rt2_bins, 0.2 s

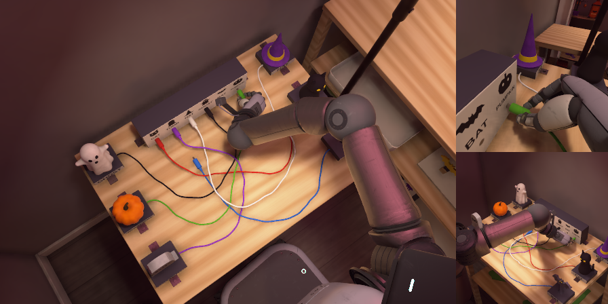R 598 -247 37, 66 -7 -75, -11 -99 0, 2, tips 12 29 106, 13 50 107, 5 38 53, -8 36 47. Base. Camera 270 95 1064, 21 -19 -96, -63 -78 1

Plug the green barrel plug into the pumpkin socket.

0 128 128 128 128 129 128 255 128 131 126 129 126 126 128 128 128 128 128 128 128 128 128
